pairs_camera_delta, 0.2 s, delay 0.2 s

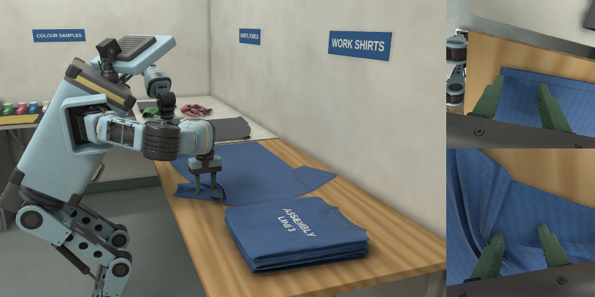R -63 150 1417, 1 95 31, -95 10 -29, 45. L -261 -28 1867, 1 96 29, 95 -10 29, 45. Base. Camera 588, -1 -95 -30

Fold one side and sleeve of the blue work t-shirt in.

R: position x=+0 y=-4 z=-2 rotation rx=+0.0 ry=+0.0 rz=-0.1 | L: position x=+0 y=+2 z=+1 | base forward=+0 left=+0 turn_left=+0.0
